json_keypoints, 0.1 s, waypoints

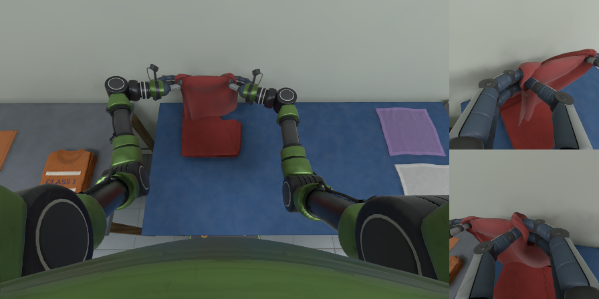R 705 -36 1089, 77 53 -36, 41 -84 -37, 0, tips 0 -9 144, 12 6 147, -12 6 145. L 703 193 1090, 71 -52 -48, -49 -85 19, 0, tips 0 8 143, 12 -5 146, -12 -7 147. Base. Head 0 66. Camera 96 1 1777, 40 0 -92, 0 -100 0
{"right": {"points": [613.4, -100.3, 1132.3, 701.1, -28.0, 1092.7, 709.3, -44.7, 1085.3], "thumb": [0.0, -8.9, 143.7], "index": [11.5, 5.7, 146.7], "middle": [-11.5, 6.2, 145.2]}, "left": {"points": [617.5, 255.0, 1147.1, 698.1, 184.6, 1092.0, 707.9, 201.6, 1088.2], "thumb": [0.0, 7.7, 143.5], "index": [11.5, -5.3, 146.0], "middle": [-11.5, -6.8, 146.9]}, "base": [0.0, 0.0, 0.000], "head": [0.001, 1.153]}

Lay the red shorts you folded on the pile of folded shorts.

{"right": {"points": [613.4, -100.6, 1129.5, 700.9, -28.4, 1089.1, 709.0, -45.1, 1081.7], "thumb": [0.0, 16.5, 128.8], "index": [11.5, -17.9, 133.4], "middle": [-11.5, -13.6, 134.7]}, "left": {"points": [618.4, 255.0, 1144.7, 698.5, 184.8, 1088.5, 708.2, 201.9, 1084.6], "thumb": [0.0, -17.7, 128.0], "index": [11.5, 15.4, 134.5], "middle": [-11.5, 16.9, 133.9]}, "base": [0.2, 0.6, -0.001], "head": [-0.001, 1.154]}
